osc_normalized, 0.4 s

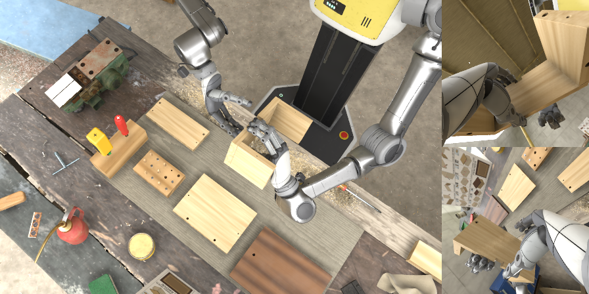R 570 -58 1124, -1 100 -1, 29 0 -96, 103, tips 9 -8 133, 25 110 135, 6 111 135, -11 112 131. L 597 -4 1131, -1 -100 0, 29 0 -96, 83, tips 10 0 134, 26 -100 136, 7 -100 135, -11 -101 131. Base. Camera 999 182 2055, -33 -23 -92, -61 79 2

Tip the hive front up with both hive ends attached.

[0.038, 0.228, 0.008, -0.008, -0.003, 0.002, -0.97, 0.000, 0.000, 0.000, 0.000, 0.000, 0.000, 0.000, 0.000, 0.000, 0.000, 0.000, 0.000, 0.001, 0.005, -0.001, 0.000, 0.000, 0.000, -0.32, 0.006, 0.002, 0.000, 0.000, 0.000, 0.000, 0.000, 0.000, 0.000, 0.000, 0.000, 0.000, 0.000, 0.000, 0.000]
